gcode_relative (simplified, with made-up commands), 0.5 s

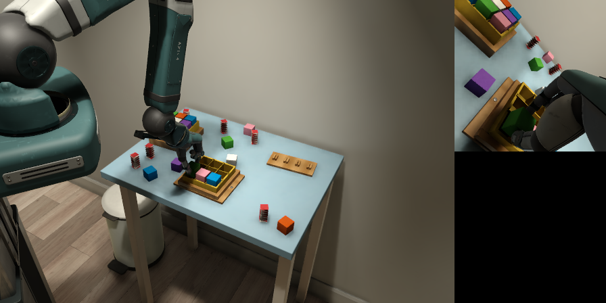R 401 175 70, 7 -8 -99, 83 55 1, 14, tips 15 26 124, 15 67 125, 7 43 68. Base. Camera 103 -634 743, 36 72 -59, 90 -44 2

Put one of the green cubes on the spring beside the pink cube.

G91 G1 X0.3 Y1.0 Z-10.9 A0.0 B0.0 C0.0 S0.0
